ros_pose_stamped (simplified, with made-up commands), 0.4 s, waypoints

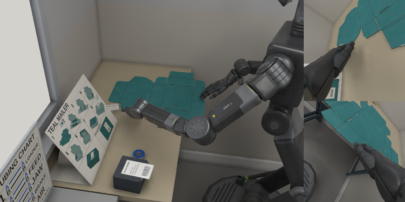R 301 -146 824, -7 -4 -100, 89 44 -8, 29, tips 55 104 74, 27 143 97, 4 153 102, -17 145 98, -40 123 85. L 573 303 842, 18 8 -98, -64 77 -5, 29, tips 56 -104 74, 26 -142 99, 4 -153 102, -18 -145 98, -40 -121 88. Base. Camera -143 1342 1901, 41 -70 -59, -86 -51 1
right_pose: {position: {x: 0.3006, y: -0.1456, z: 0.8244}, orientation: {x: -0.526, y: -0.849, z: 0.037, w: 0.019}}
right_gripper: {position: 0.0293}
right_thumb: {thumb_x: 0.0554, thumb_y: 0.1038, thumb_z: 0.0740}
right_index: {index_x: 0.0266, index_y: 0.1433, index_z: 0.0966}
right_middle: {middle_x: 0.0039, middle_y: 0.1528, middle_z: 0.1019}
right_ring: {ring_x: -0.0175, ring_y: 0.1449, ring_z: 0.0976}
right_little: {little_x: -0.0398, little_y: 0.1229, little_z: 0.0848}
left_pose: {position: {x: 0.5730, y: 0.3025, z: 0.8422}, orientation: {x: -0.340, y: 0.936, z: 0.006, w: 0.096}}
left_gripper: {position: 0.0288}
left_thumb: {thumb_x: 0.0556, thumb_y: -0.1036, thumb_z: 0.0741}
left_index: {index_x: 0.0262, index_y: -0.1416, index_z: 0.0995}
left_middle: {middle_x: 0.0043, middle_y: -0.1532, middle_z: 0.1023}
left_ring: {ring_x: -0.0176, ring_y: -0.1447, ring_z: 0.0975}
left_little: {little_x: -0.0397, little_y: -0.1209, little_z: 0.0878}
base: {forward: 0.0000, left: 0.0000, turn_left: 0.000}

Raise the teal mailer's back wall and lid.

right_pose: {position: {x: 0.2996, y: -0.1439, z: 0.7904}, orientation: {x: -0.527, y: -0.849, z: 0.037, w: 0.020}}
right_gripper: {position: 0.0285}
right_thumb: {thumb_x: 0.0550, thumb_y: 0.1042, thumb_z: 0.0740}
right_index: {index_x: 0.0266, index_y: 0.1426, index_z: 0.0975}
right_middle: {middle_x: 0.0039, middle_y: 0.1529, middle_z: 0.1019}
right_ring: {ring_x: -0.0174, ring_y: 0.1449, ring_z: 0.0977}
right_little: {little_x: -0.0398, little_y: 0.1223, little_z: 0.0854}
left_pose: {position: {x: 0.5719, y: 0.3042, z: 0.8422}, orientation: {x: -0.341, y: 0.935, z: 0.006, w: 0.096}}
left_gripper: {position: 0.0294}
left_thumb: {thumb_x: 0.0556, thumb_y: -0.1037, thumb_z: 0.0749}
left_index: {index_x: 0.0265, index_y: -0.1440, index_z: 0.0962}
left_ring: {ring_x: -0.0176, ring_y: -0.1448, ring_z: 0.0974}
left_little: {little_x: -0.0402, little_y: -0.1228, little_z: 0.0852}
base: {forward: 0.0002, left: 0.0002, turn_left: 0.000}
